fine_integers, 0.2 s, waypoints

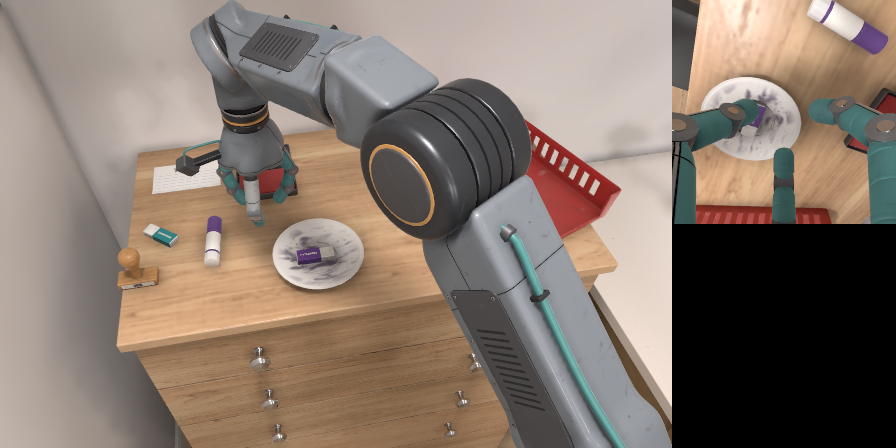R 571 292 129, -1 1 -100, 99 -14 -1, 44, tips 0 -30 147, 26 15 147, -26 15 147. Camera 6 273 682, 67 -11 -74, -18 -98 -1
57062,29245,12853,-23619,-20604,9,4441,0,-3023,14654,2613,1508,14668,-2622,1502,14651

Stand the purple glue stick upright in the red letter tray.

57975,30418,11968,-25548,-18016,-45,5014,0,-3332,14651,2847,1648,14652,-2854,1621,14635
